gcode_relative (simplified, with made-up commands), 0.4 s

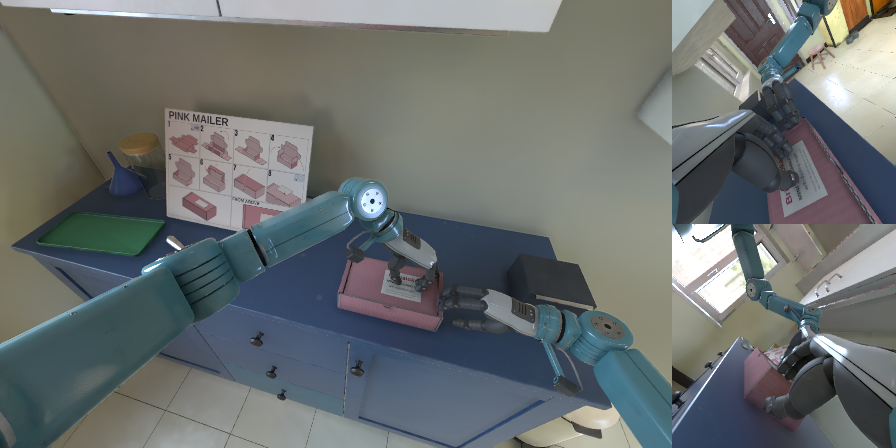R 462 -161 852, 19 71 -68, 16 66 73, 39, tips 15 19 125, 20 73 125, 4 74 125. L 502 -76 875, -3 -4 -100, 0 100 -4, 26, tips 10 -25 125, 21 -66 126, 4 -67 126. Base. Head 10 44. Camera 150 15 1362, 71 13 -69, 18 -98 0

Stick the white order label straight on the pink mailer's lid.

T1 G91 G1 X0.0 Y0.0 Z0.0 A0.0 B0.0 C0.0 S24.2
T1 M100 (index) -0.4 2.6 0.2
T2 G91 G1 X-15.9 Y2.2 Z1.6 A0.0 B0.0 C0.0 S20.7
T2 M100 (thumb) 5.3 -2.7 -0.8
